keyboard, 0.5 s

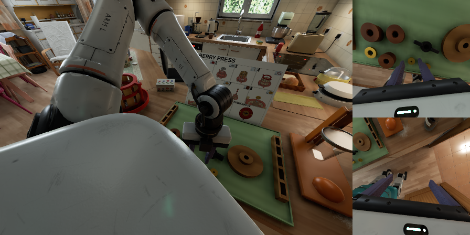R 369 124 -181, 0 100 0, 53 0 -85, 128. L 83 420 217, 0 100 0, 99 0 -13, 47. Base. Head 58 44. Camera 471, 0 69 72, 100 0 0

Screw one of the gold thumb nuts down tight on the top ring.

L> d1 f27 x9
